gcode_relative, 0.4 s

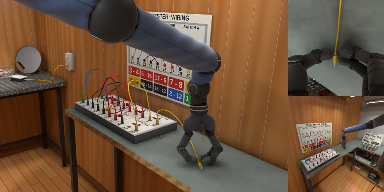R 885 -426 10, -1 -14 -99, 89 -45 5, 14, tips 0 -19 159, 15 17 160, -15 17 160. Base. Camera 244 -1148 546, 47 83 -30, 87 -49 1

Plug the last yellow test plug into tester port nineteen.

G91 G1 X-0.6 Y0.0 Z-6.0 A0.0 B0.0 C0.0 S13.3
